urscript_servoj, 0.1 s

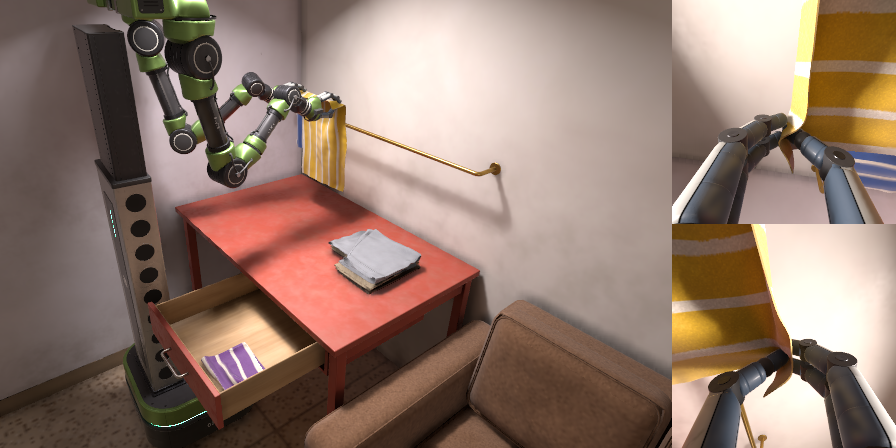R joints -14 7 125 -8 -78 7, 664 -115 1317, 99 7 9, -9 -1 100, 0, tips 0 -4 141, 12 5 144, -12 5 144. L joints -20 6 126 -20 -80 18, 647 112 1317, 99 7 9, 9 1 -100, 0, tips 0 7 147, 12 -5 148, -12 -5 148. Torso joints 792. Base. Camera -394 -1556 1747, 53 70 -47, 81 -58 4
servoj([-0.2455, 0.1281, 2.1803, -0.1438, -1.3569, 0.1283]) # right
rq_move(255) # right
set_thumb([0.000, -0.004, 0.141]) # right
set_index([0.012, 0.005, 0.144]) # right
set_middle([-0.012, 0.005, 0.144]) # right
servoj([-0.3567, 0.1124, 2.1950, -0.3554, -1.3999, 0.3184]) # left
rq_move(255) # left
set_thumb([0.000, 0.007, 0.147]) # left
set_index([0.012, -0.005, 0.148]) # left
set_middle([-0.012, -0.005, 0.148]) # left
set_torso([0.792])
set_base([0.000, 0.000, 0.0000])

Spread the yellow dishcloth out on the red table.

servoj([-0.2784, 0.1164, 2.1221, -0.1700, -1.3193, 0.1624]) # right
set_thumb([0.000, 0.010, 0.134]) # right
set_index([0.012, -0.006, 0.138]) # right
set_middle([-0.012, -0.007, 0.139]) # right
servoj([-0.3145, 0.0820, 2.1628, -0.3155, -1.3588, 0.3106]) # left
set_thumb([0.000, -0.021, 0.130]) # left
set_index([0.012, 0.016, 0.137]) # left
set_middle([-0.012, 0.016, 0.137]) # left
set_base([0.000, 0.000, 0.0001])
